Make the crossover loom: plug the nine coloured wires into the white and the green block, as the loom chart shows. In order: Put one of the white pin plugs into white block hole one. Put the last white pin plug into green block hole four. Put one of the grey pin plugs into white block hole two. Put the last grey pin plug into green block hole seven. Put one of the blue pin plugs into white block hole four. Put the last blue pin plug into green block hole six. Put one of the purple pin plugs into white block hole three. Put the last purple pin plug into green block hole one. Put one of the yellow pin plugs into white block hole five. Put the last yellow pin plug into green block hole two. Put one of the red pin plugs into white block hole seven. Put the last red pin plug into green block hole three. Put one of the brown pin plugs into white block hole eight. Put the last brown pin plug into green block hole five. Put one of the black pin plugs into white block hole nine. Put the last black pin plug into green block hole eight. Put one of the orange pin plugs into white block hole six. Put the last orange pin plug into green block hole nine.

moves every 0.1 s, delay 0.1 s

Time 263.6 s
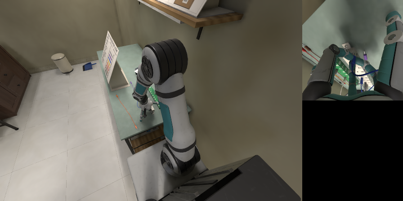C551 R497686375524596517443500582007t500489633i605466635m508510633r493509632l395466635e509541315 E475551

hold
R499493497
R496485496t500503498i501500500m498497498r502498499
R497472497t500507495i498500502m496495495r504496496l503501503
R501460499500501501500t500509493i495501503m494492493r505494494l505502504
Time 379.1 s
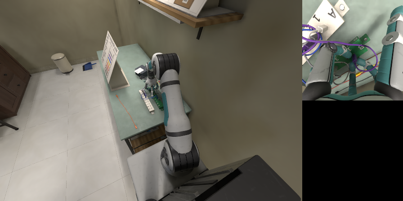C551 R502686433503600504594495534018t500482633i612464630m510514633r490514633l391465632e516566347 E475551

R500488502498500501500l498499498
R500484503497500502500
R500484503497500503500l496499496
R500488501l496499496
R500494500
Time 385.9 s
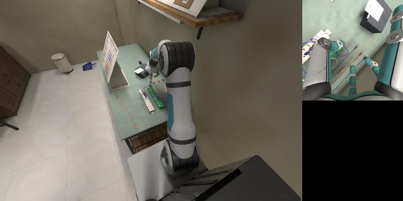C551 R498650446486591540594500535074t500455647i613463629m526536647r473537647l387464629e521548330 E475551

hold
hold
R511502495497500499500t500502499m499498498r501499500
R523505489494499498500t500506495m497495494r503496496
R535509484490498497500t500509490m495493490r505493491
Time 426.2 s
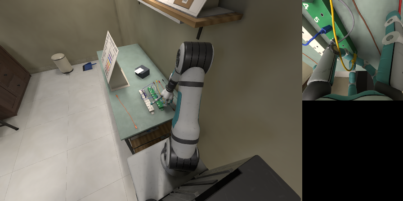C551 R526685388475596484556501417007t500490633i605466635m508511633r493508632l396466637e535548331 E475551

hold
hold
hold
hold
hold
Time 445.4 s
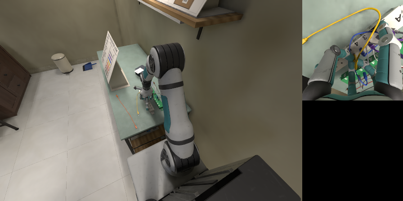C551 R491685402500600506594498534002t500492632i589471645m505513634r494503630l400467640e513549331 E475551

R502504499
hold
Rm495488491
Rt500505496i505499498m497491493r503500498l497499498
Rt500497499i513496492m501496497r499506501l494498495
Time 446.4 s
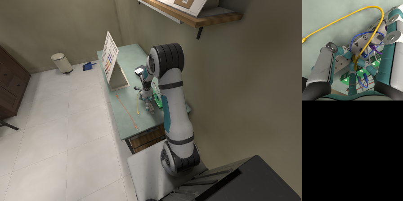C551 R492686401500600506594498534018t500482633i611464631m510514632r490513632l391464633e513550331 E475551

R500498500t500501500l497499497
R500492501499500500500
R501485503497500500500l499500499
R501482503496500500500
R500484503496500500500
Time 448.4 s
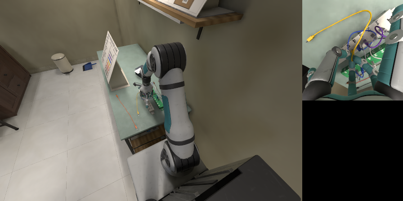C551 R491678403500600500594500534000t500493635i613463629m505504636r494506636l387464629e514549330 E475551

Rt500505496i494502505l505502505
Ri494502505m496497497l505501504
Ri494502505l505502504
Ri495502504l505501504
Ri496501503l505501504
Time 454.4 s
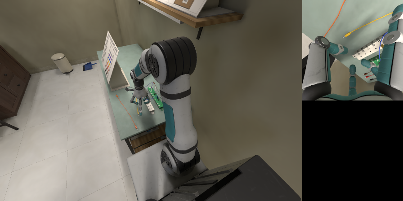C551 R480670373502600494594500535040t500472633i613463629m516523633r484522633l387463629e512538310 E475551

R491527484t500503500m497496500r503496500
R498520494501500501500t500505500m498497500
R501510499t500499499i499500501m498497499r502497499
Rt500502497i497501502m496495497r504495497l504501504
R501499500t500501500i500501500m501500500r500500499l499500500
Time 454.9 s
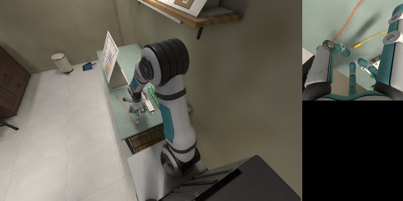C551 R476681367500600500594500535028t500475632i613463629m512517632r488516632l387463629e509539312 E475551

Rt500505499i499501501m499498499r501498499l502501501
Rt500507497i495502504m498497498r502497498l503501503
Rt500501501i501499499m501501501r499502501l497499497
R501501501l496499496
R499509507m502503502
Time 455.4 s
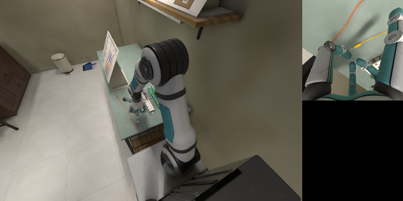C551 R476682367500600500594500535021t500481631i610464631m511515631r489515631l390464632e509540313 E475551

R496519513501499500500l497499497
R496524512l498499498
R497524508
R499518503l497499497
R501512500
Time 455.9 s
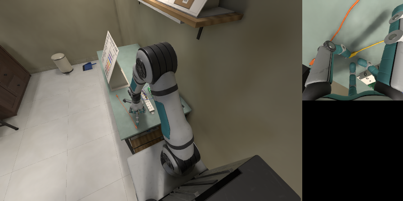C551 R474693372500600500594500535026t500479633i612463629m512517632r488517632l390464632e503547322 E475551

hold
Rl497499497
R501500500500499500500
Rt500501500m499499500r501499500l498499498
Rt500505500m497496500r502496500
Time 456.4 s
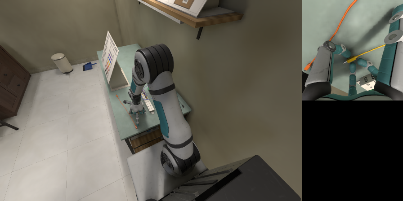C551 R474695373500600500593500536025t500479632i612463629m512517632r488517632l389464631e503548323 E475551

hold
Rt500504500m497496500r503496500
Rt500504500m497496500r503497500
Rt500504500r503497500
Rt500504500m497496500r503496500
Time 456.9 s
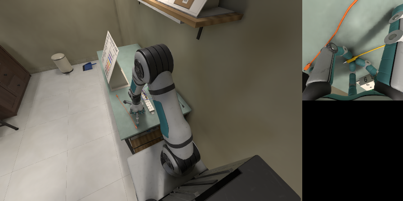C551 R474695373500600500593500536012t500486632i612463629m508511632r492512632l388463630e503548323 E475551

Rt500504500m497496500
Rt500499500m500501500
Rt500502498i499501501m499499498r501499498
Ri495502505m499498498r501498498l503501502
Rt500503498i494502505l505502504
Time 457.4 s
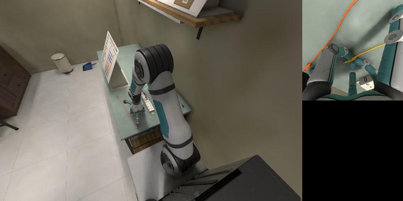C551 R474695373500600500593500536008t500488632i612464630m507510632r493510632l388464630e503548323 E475551

Ri494502505l505502504
Ri495502504l503501503
Ri494502505
R501499500l503501502
R501490500501498500500t500503498i494502505m498498498
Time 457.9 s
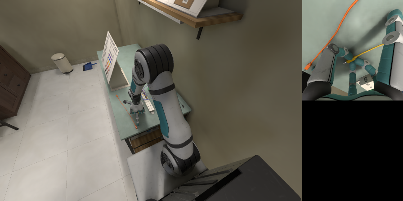C551 R474695373500600500593500536008t500488632i607465635m507510632r493510632l393465634e503548323 E475551

R501480500501494500500l504501503
R499476503500481500500i498501501
R498477506500468500500r502498498
R498481506500461500500
R500486505500458500500
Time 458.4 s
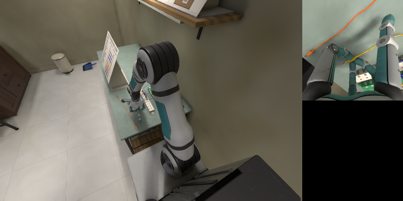C551 R473684374500600501574500567008t500488632i599468641m507510632r493510632l400467640e506543318 E475551

R502491502500458500500
R503495501500457500500
R504496500500457499500
R505496500500458500500
R510497500500462503500
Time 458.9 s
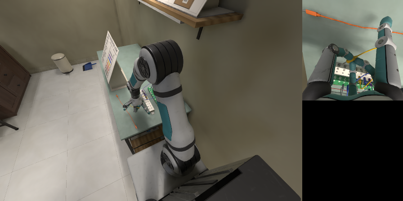C551 R473681375500600500501500600008t500488632i597469642m507510632r493510632l400467640e508542316 E475551

R516498501499466506500
R521500503497471508500
R525504503495477510500
R523509502495484510500
R514514502497492506500
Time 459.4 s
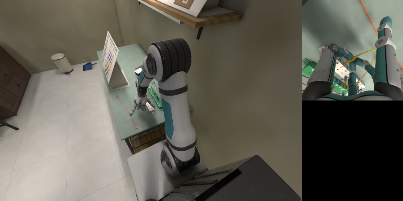C551 R483682376487599492448500586008t500488632i597469642m507510632r493510632l400467640e515542321 E475551

R505514500
R501507499500499500500
hold
hold
hold
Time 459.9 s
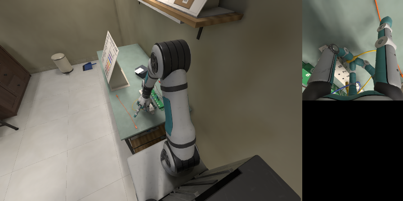C551 R485686377484598490444499583008t500488632i597469642m507510632r493510632l400467640e515544324 E475551

R501505501
R502510503t500502499i505498496m499497498
R504507503t500501500i506498496m499498499r501498499l497499497
R506502503i507497495r501499499l496499497
R506500502502500498500i507497495m499498499l494499495
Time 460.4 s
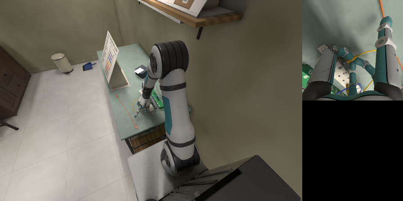C551 R486689378485598490444500583008t500488632i600468640m507510632r493510632l401467641e515546326 E475551

R505498502503500496500i505498496l493499495
R504495501505500494500i504499497m499499499l493499495
R504492501506500492500r500499499
R504492501506500491500i503499497l495499496
R506493502507500490500
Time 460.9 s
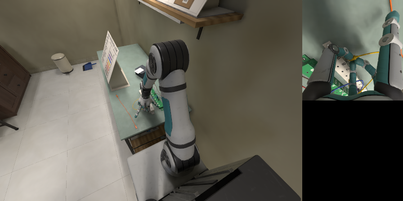C551 R488687379496600498444499583008t500488633i606466635m507510632r493510632l400467640e513544322 E475551

R507494503507500490500m500499499l493498494
R506496503507500490500i503499497
R506497503507500490500
R506497503506500490500m499499500
R506498503506500491500
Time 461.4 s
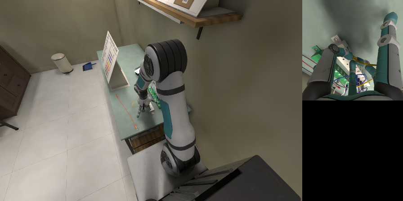C551 R492685381515598511444499583008t500488633i603466637m508510632r493510632l396467637e509543319 E475551

R506499503505500492500i505498496l495498496
R504499501503500495500
hold
hold
Rm498499499
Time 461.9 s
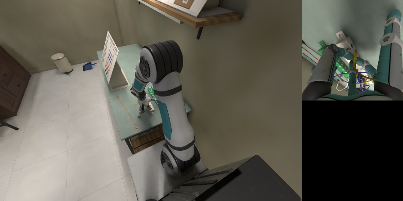C551 R494685383524596517444500583008t500488632i608465634m508510633r493510632l392465634e508543319 E475551

hold
R501499499
R501499498
hold
hold
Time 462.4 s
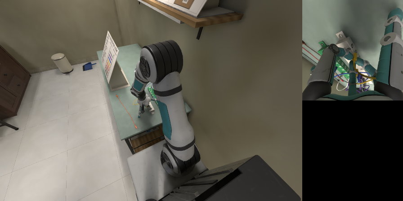C551 R494684382524596517444500583008t500488632i608465633m507510633r493510632l391465633e508543318 E475551

hold
hold
R498494498t500503498m498497497r502498499
R496487496t500506496i499501501m496495496r504495497l502501501
R498477497499500502500t500508494i496502503m494493493r505494495l504501503
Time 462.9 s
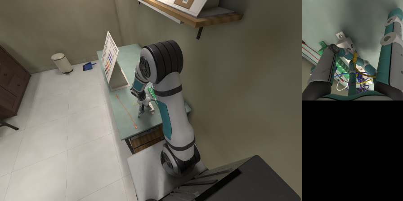C551 R493683382524596517444500583007t500489632i608465633m507510633r493509631l392465633e508542316 E475551

R501469500497500504500i495502504l506502504
R502461502494500509500t500508494i494502505m494491493r503497497l506502505
R502456503491500514500i494502504l506502504
R502454507491502514500i495502504r503498498l506502504
R502453512492504511500i496501502m496489492
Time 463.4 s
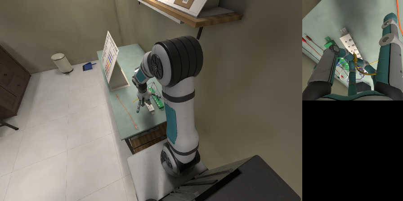C551 R492663382509599507444499583003t500490632i600468640m506511633r495504629l400468640e518535306 E475551

R502453517495506507500i497501502l505502503
R502454521498508504500
R502454524499510501500i497501501l504501502
R503457525500514500500t500508494i498500501m495491493r503498498l503501501
R504467527500525500500i498500501l503501501
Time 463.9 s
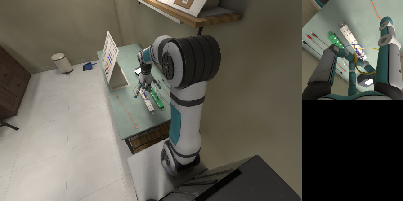C551 R492637393500600501458499591002t500490632i595469643m506511633r496504629l407470643e521534304 E475551

R505478528500535500500i497501502l503501501
R506491527500540500500
R506499524500543500500i499501500m495490493l502501501
R506501523500543500500
R506501523501543500500i499500500
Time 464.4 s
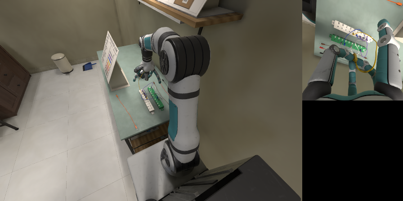C551 R494630408500600500528500596002t500491632i592470644m506511633r496504629l410471645e520539315 E475551

R507503523501543501500t500509493i497501501
R508507522501542501500
R511519521501534501500
R514530519501525501500
R514535516501517502500
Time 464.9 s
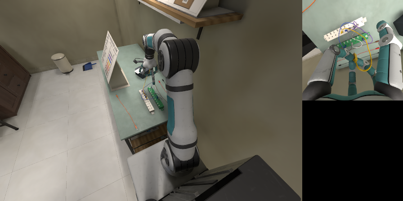C551 R499637421499600501585500552002t500491632i590471645m506511634r496504629l411471645e520545326 E475551

R513537513501511502500
R511536509501507501500
R509535507501506501500
R506533504501504500500
R503531502501502500500t500506495m496492494r502499499
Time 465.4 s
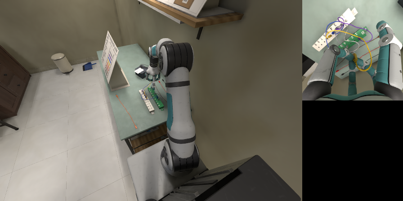C551 R505657427497600502594502535002t500491632i589471645m506511634r496504629l411471645e521552335 E475551

R501531501
R501530500
R501525499
R500519499
R500510499
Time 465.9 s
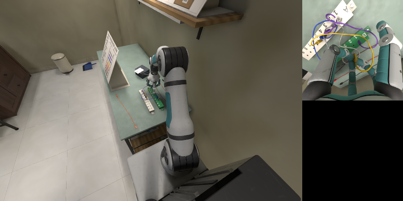C551 R505673427497600502594502534002t500491632i589471645m506511634r496504629l411471645e520558341 E475551

hold
hold
hold
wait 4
R502503497
R504507494
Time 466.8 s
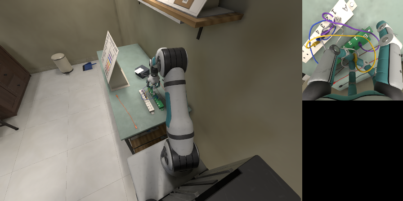C551 R505675427497600502594502534002t500491632i589471645m506511634r496504629l411471645e520558341 E475551

R503511495
R501512499
R498510502
R496506505
hold
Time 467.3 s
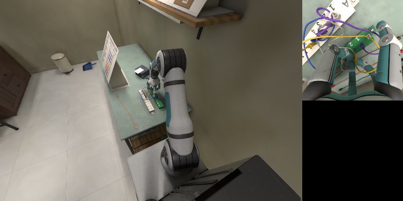C551 R505681427497600502594502534002t500491632i589471645m506511634r496504629l411471645e520561343 E475551

hold
hold
hold
hold
R500500494
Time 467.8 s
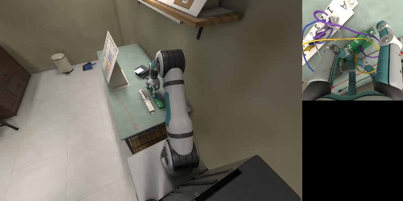C551 R505682428497600502594502534002t500491632i589471645m506511634r496504629l411471645e520561343 E475551

R500501490
R500499497
R501498506
R502498506
hold
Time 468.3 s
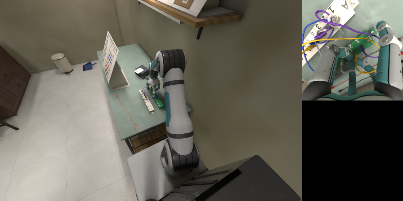C551 R505682427497600502594502534002t500491632i589471645m506511634r496504629l411471645e520561343 E475551

hold
hold
hold
R496496500502502495500
R492494500504504491500
R495498499503503494500m496491494
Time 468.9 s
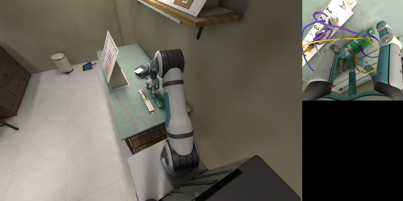C551 R503680428504600505595495532002t500491632i589471645m506511634r496504629l411471645e517560342 E475551

R502503499
R505504499
R504503499
R502503498
R501504499
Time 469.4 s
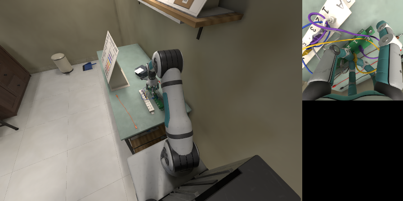C551 R504683427505600506595493531002t500491632i589471645m506511634r496504629l411471645e517560343 E475551

R500505499
R500505499
R501504499t500507494
Rt500508494m495490493r503498498
Rt500509494m495489492r504497497
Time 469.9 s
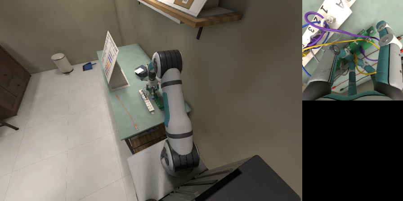C551 R504684428505600506595493531002t500491632i589471645m505512634r496504629l411471645e517561344 E475551

hold
hold
R501502499
R501504499
hold
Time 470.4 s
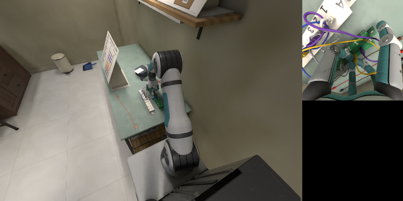C551 R504685428505600506595493531002t500491632i589471645m505512634r496504630l411471645e517561344 E475551

hold
hold
Rt500507494i502499499m496490492r503498497l498499499
Rt500501497i510496494m500494495r500503500l489496494
Rt500494500i516494490m504500498r496508502l483494490
Rt500492501i518494488m505502499r495510503
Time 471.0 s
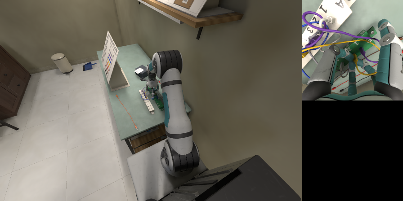C551 R504685428505600506595493531005t500489631i598468640m506511632r495507630l401468640e517562344 E475551

Rt500492502i515496489m505503500r495508503l488496491
R500499499t500496501i508498494r497504502l491497492
R500495500499500501500t500499500i504499497m501501501
R500488502497500502500
R500483504497500503500
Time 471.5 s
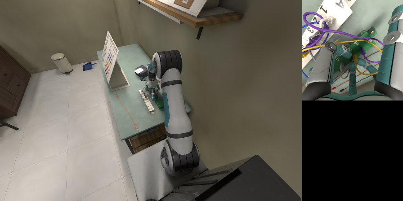C551 R504683428504600504595495531019t500482633i613464629m510514633r490514633l388464629e517562344 E475551

R500483503497500504500
R501487502497500503500
hold
hold
hold
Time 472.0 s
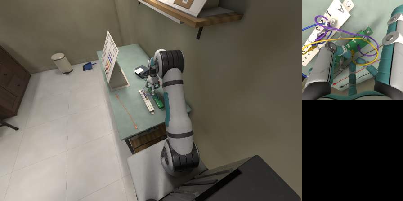C551 R504678429500600500595500531018t500482632i612464630m510514633r490514633l387463629e519561344 E475551

R500499499
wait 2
Rt500503500m498497500r502497500
Rt500505500m497496500r503496500
Rt500505500m497496500r503496500
Rt500505500m497496500r503496500
Rt500505500m497496500r503496500
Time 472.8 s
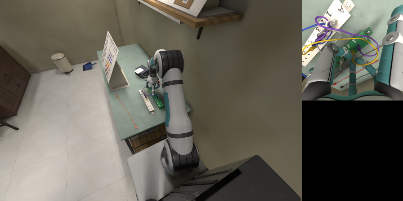C551 R504678429500600500595500531009t500488632i612464630m508510633r493510633l387463629e519561344 E475551

Rt500505500m496495499r503496499
Rt500505500m495495500r504495500
Rt500505500m495495501r505495501
Rt500505500m495494500r505495501
Rt500501499m497498498r506495499
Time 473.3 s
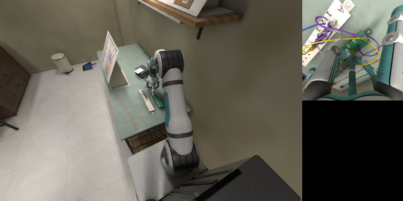C551 R504678429500600500595500531000t500493635i612464630m506506636r494505636l387463629e519561344 E475551

Rt500504496m496496497r504497497l500500501
Rt500506495i498500502m495496496r505497496l504501504
Ri497501503l506502505
Ri496501503
Ri497501503
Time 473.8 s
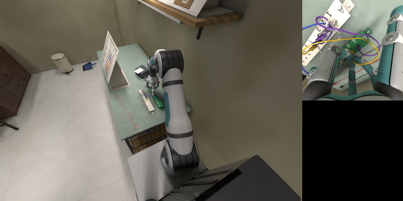C551 R504678429500600500595500531000t500492635i610464632m506505636r495504636l393465634e519561344 E475551

Ri497501502
Ri496501503l497499498
R501502499t500509493i497501502m492493494r507494494l496499497
R501505499t500515487i496501503m489488488r511489489l497499497
R501508499t500521479i494502504m485483481r514484482l500500499
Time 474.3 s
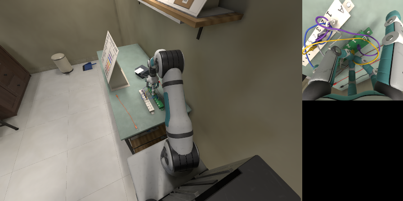C551 R504678429500600500595500531000t500492635i605466636m506504636r495504635l395466636e519562344 E475551

R501509499t500521479i494502504m485483480r515484481l503501502
R501510498i494502504m485484481l502501501
R500512498i493502504r515485482
R500513497i493502504l499500499
Ri494502503
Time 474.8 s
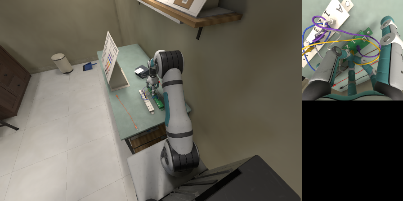C551 R504680430500600501595500531000t500494633i595469642m505503635r495502634l403469642e518563345 E475551

Ri495502502
hold
hold
R500507497t500517484i501500500m487486485r513487486l496498497
R500504497t500501500i509497495m498501499r502502500l489496492
R500501497t500474511i517494490m514523509r486524510l484495488
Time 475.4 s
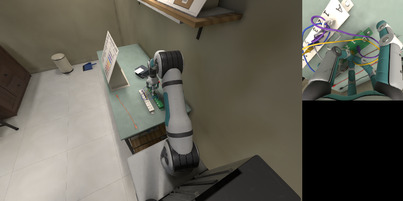C551 R504680430500600500595500531000t500494633i592470644m505504635r494503635l403468642e518563345 E475551

R500499498t500464513i517494489m520531511r481532512l487496490
R501498498t500465512i512496491m521531510r480531510
R501495499t500482504i509497493m512517504r488517504l496498496
R501495499m504506501r495507501l496499496
R501495499t500498499r499501500
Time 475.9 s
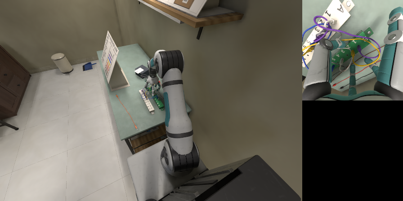C551 R504679429500600500595500531073t500456647i612464630m526536647r474536647l390464631e519562344 E475551

R500496499
R500496499
R500496500l499499499
R501496500
R501496499
